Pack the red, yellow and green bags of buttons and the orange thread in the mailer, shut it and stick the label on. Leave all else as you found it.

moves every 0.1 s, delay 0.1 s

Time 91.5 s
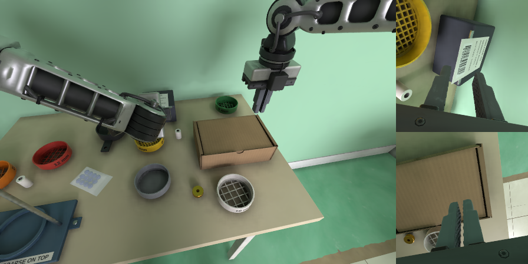C545 R541571340500600500599500517006e591504290 L467582354485553583491415553030e416513299 E501545

L496514518
L497509514
L499504507
L500501502500500500470
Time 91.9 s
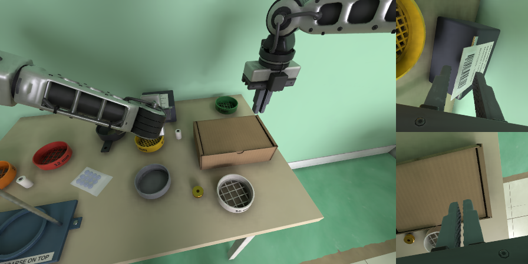C545 R541572340500600500599500517006e591505290 L465588361485553584491415552030e414520300 E501545

L500498501
L500496501
L500499501
L500504499
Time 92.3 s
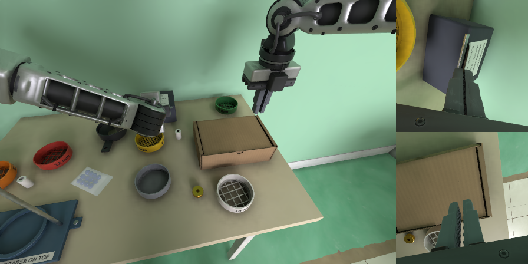C545 R541572340500600500599500517006e591505290 L465585362485551585491414550000e414520300 E501545

L500504499
hold
hold
L500502499
L500499499
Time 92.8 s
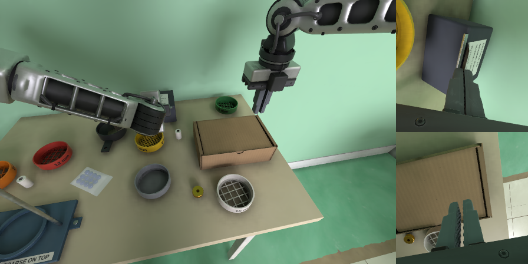C545 R541572340500600500599500517006e591505290 L465585362485551585491414550000e414519300 E501545

L500495498
L501490497
L501486495
L501483495
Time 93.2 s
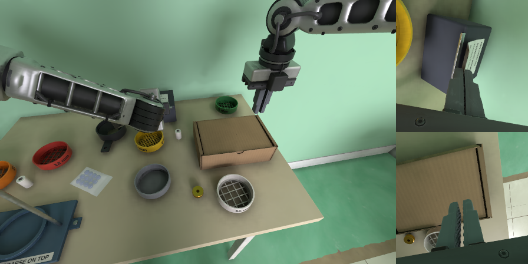C545 R541572340500600500599500517006e591505290 L465583361485553584491415552000e413518299 E501545

L501480494
L502477492e496484494
L508473487499504500500e496480492
L515471484497509500500
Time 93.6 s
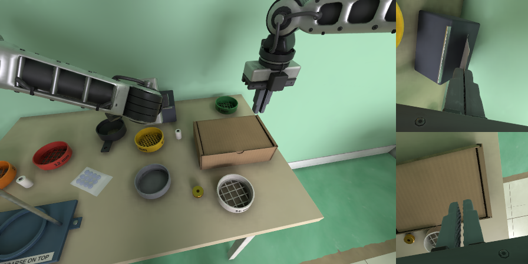C545 R541572340500600500599500517006e591504290 L466574358485553584491415552000e411512297 E501545

L523478484495517500500
L530489486493526501500
L534498488493530501500
L536502489494531500500e491497493
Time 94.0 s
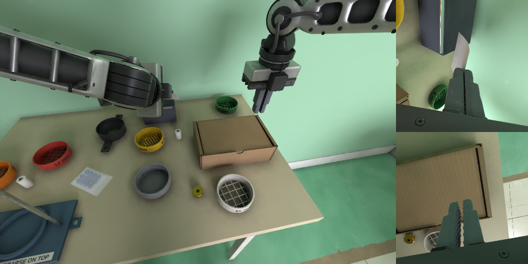C545 R541572340500600500599500517006e591504290 L475565352506559581506419559000e407506292 E501545

L536505489496532499500e494499495
L536505489498532498500e495500497
L535504488500532497500
L535504488501532497500
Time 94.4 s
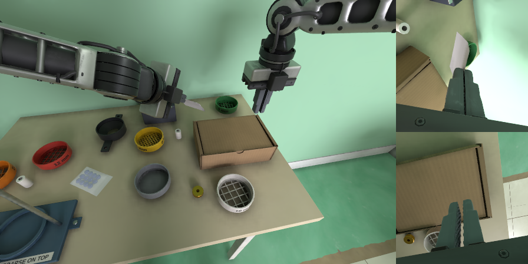C545 R541572340500600500599500517006e591504290 L491566347542563565532423554000e404505290 E501545

L536505487502532495500
L536504486503532494500
L534503486505531493500
L532500488506529492500
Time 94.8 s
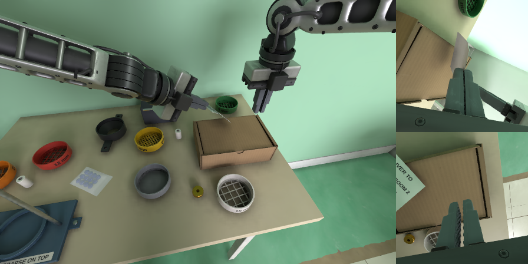C545 R541572340500600500599500517006e591504290 L507568341571558540548419532000e410501292 E501545

L524501489505523492500
L516501491503516494500
L508501495501508497500
hold
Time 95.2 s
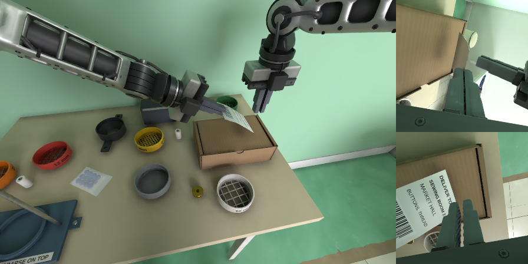C545 R541572340500600500599500517006e591504290 L517569337587548516547412509000e421499296 E501545

hold
L500500500
hold
L501503499
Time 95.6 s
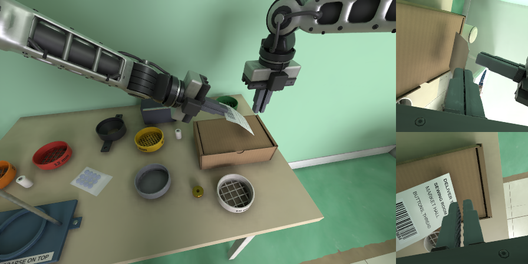C545 R541572340500600500599500517006e591504290 L518569336587547514546412508000e422499297 E501545

L501507499
L501511499
L500513500501501500500
L499514499
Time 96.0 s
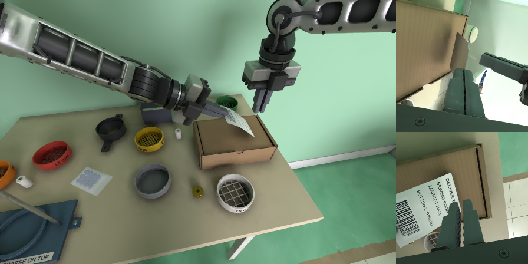C545 R541572340500600500599500517006e591504290 L518571336587547514546412508000e422502298 E501545

L497514499
R497503499 L495514499
R493508497 L494513499
R488518496 L495512499
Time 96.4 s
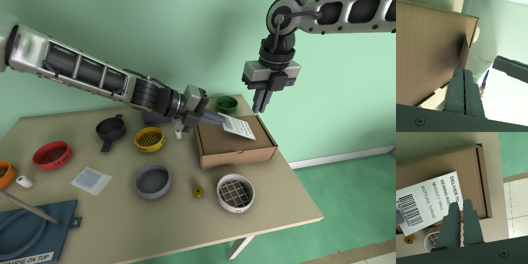C545 R540572340500600500599500517006e591505290 L517578336587547514546412507000e420508299 E501545

R485526496 L496511499
R489531497 L497509500
R495531498e494510507 L498507500
R498525498 L499504500
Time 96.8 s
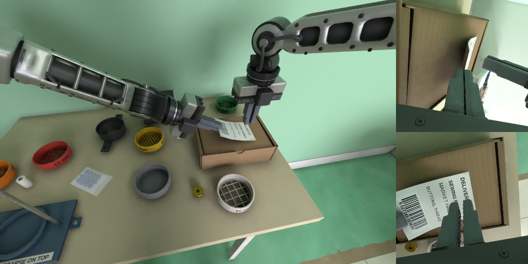C545 R535582339500600500599500517006e588508293 L515582335587547514546412507000e418512300 E501545

R499517500
R500509500
L500501500500500500512
L500501500
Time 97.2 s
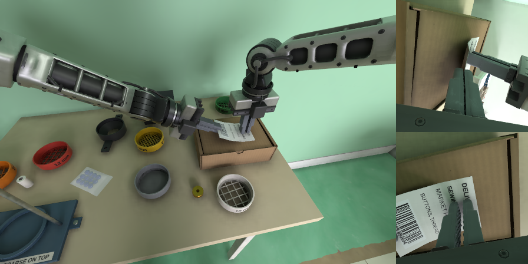C545 R535589339500600500599500517006e587511295 L515584336587547514546412507000e418513300 E501545

hold
hold
hold
hold
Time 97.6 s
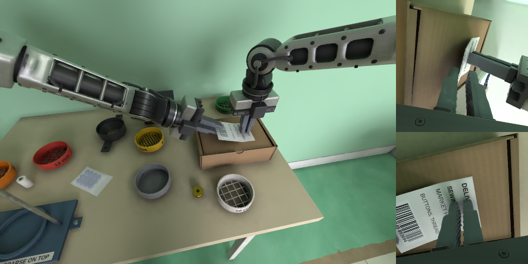C545 R535589339500600500599500517006e587511295 L515584335587547514546412507012e418513300 E501545

hold
L494497499
L487493498
R500501500 L476487497e482488488
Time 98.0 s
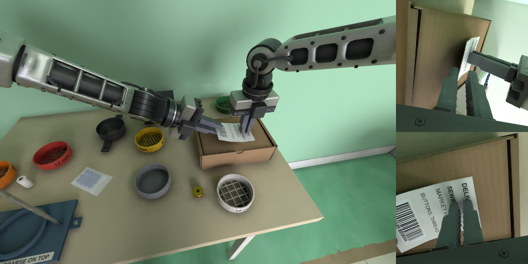C545 R535589339500600500599500517006e587511295 L514583335587547514546412507012e417513300 E501545

R499497500 L468483495e473486482
R491491498 L466482494e471487479
R482488497 L470484495e475489480
R479497497 L480489497e485494487
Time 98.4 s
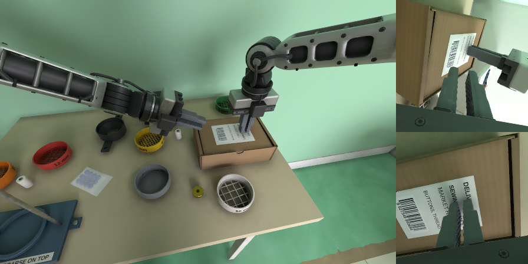C545 R533588338500600500599500517006e586510295 L501576333587547514546412507012e406507292 E501545

R482508498 L490495499e492497493
R489512498
R496508499
R499500500 L500500500
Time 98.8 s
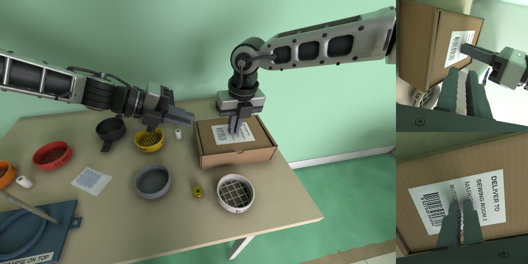C545 R526589337500600500599500517006e581510297 L496573332587547514546412507012e402505288 E501545

R497496499
R489491498
R481489497
R479499497
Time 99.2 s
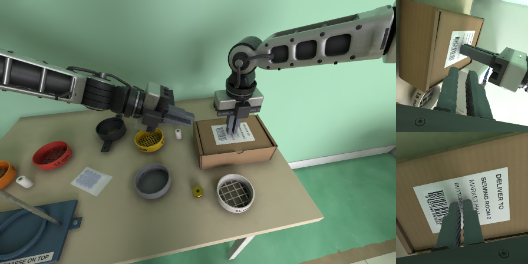C545 R523588336500600500599500517006e580510297 L496573332587547514546412507012e402505288 E501545

R482510498
R490512499
R497508499
hold
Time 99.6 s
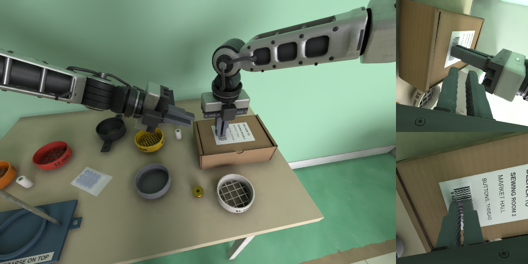C545 R516589335500600500599500517006e574511299 L496573332587547514546412507012e402505288 E501545

hold
hold
hold
hold
R500505500
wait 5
R500497500
R501486499
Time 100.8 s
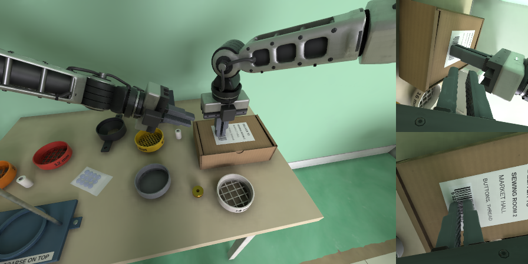C545 R516589336500600500599500516006e574511300 L496573332587547514546412507012e402505289 E501545

R506467499
R514455498500500500540
R527457496500500500540
R540465493500500500540e534482478 L500500500499500500540
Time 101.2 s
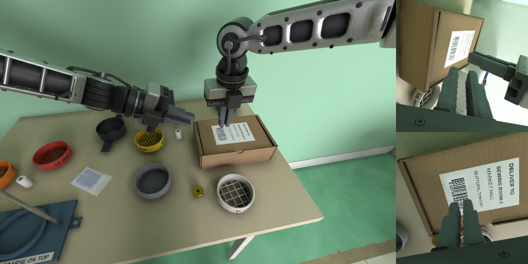C545 R519577335500600500599500517006e578505296 L496573332587547514546412507012e402505288 E501545

R550474492500500500540e539488475 L501500500499500500540
R554480491500500500534e541495473 L501500500500500500540
R556483491e540499471 L500501500500500500515
R555484492
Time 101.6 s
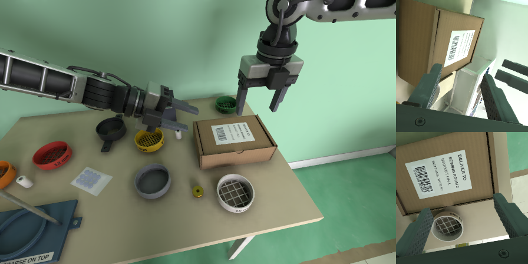C545 R539565332499600501599500517080e594500286 L496573332587547514546412508054e402505289 E501545

R549486492
R541488493499500499500 L500500500
R529492495
R517495498
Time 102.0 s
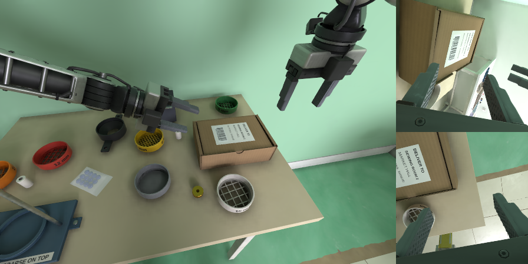C545 R560558328500600500599500517080e608502274 L496573332587547513546412508059e402505289 E501545

R507498499
hold
hold
hold
Le494508499
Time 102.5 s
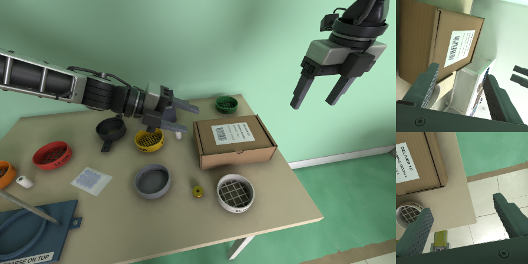C545 R565557327500600500599500516080e610502271 L496573332587547513546412508059e402505289 E501545

Le490514498
Le488516497
Le489516497
Le492514498
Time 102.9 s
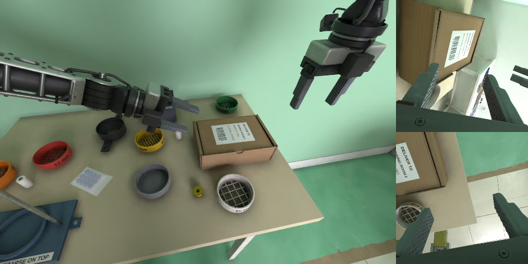C545 R565557327500600500599500516080e610502271 L496573332587547513546412508059e399510288 E501545

Le493513498
Le493515498
Le492516497
Le494516498
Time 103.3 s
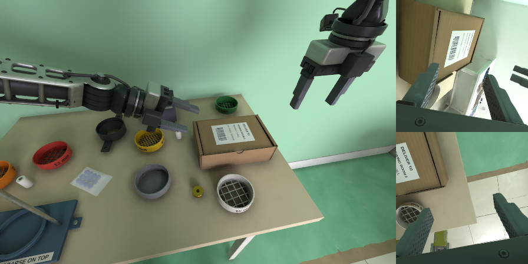C545 R565557327500600500599500516080e610502271 L496573332587547514546412508059e395516287 E501545

Le493516497
Le495517498
Le496515498
hold
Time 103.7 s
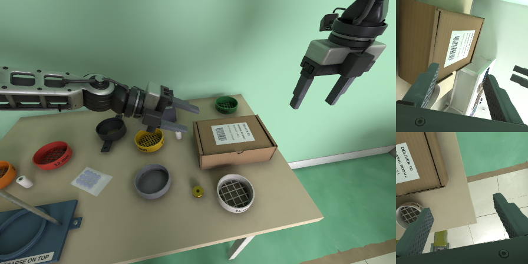C545 R565557327500600500599500516080e610502271 L496573332587547514546412508059e392523286 E501545

hold
hold
L497495504
L493490510
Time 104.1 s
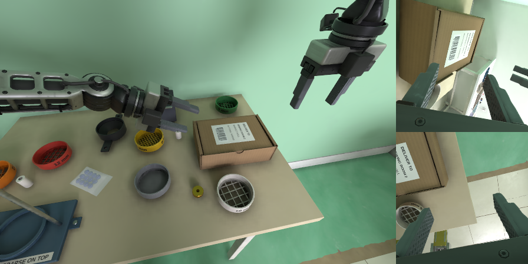C545 R565557327500600500599500516080e610502271 L496573332587547513546412508059e392525285 E501545

L488484517
L485479521
L484477523
L485479521
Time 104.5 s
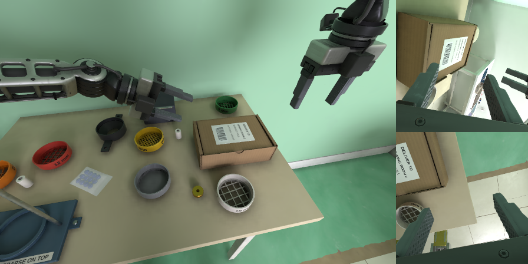C545 R565557327500600500599500516080e610502271 L491567339587547513546412508059e391523285 E501545

L489485515
L494491509
L498496504
hold
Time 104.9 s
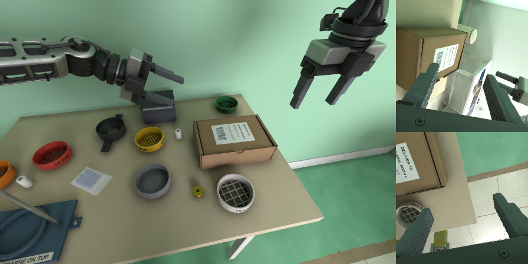C545 R565557327500600500599500516080e610502271 L486560346587547513546412508059e391521285 E501545

hold
hold
L500500500
hold
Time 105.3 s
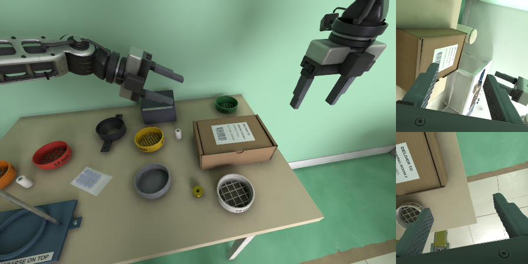C545 R565557327500600500599500516080e610502271 L486559346587547513546412508059e392521285 E501545

hold
hold
hold
hold
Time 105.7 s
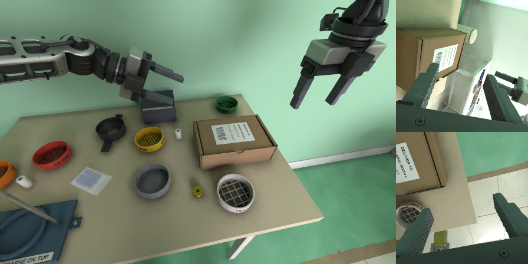C545 R565557327500600500599500516080e610502271 L486559346587547513546412508059e392521285 E501545

done
